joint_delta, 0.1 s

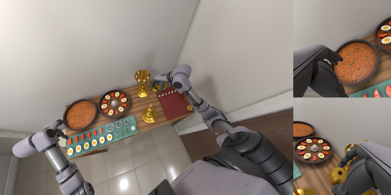R joints 4 34 127 49 -85 19, 457 -285 1156, -9 30 -95, 98 22 -2, 22, tips 15 20 124, 23 71 126, 5 45 63, -12 43 56, -28 41 50. L joints 23 17 89 22 -79 -6, 584 361 1063, -7 -3 -100, -99 11 7, 96, tips 15 12 123, 26 -105 124, 5 -106 125, -16 -106 122, -40 -102 103. Torso joints 653. Base. Camera 210 -35 1744, 35 -24 -90, -57 -82 0

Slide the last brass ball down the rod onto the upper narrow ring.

R501501500500500501485t506531490i497469488m500500500r500500500l500500500 L500500500501501500500t500500500 B467527499
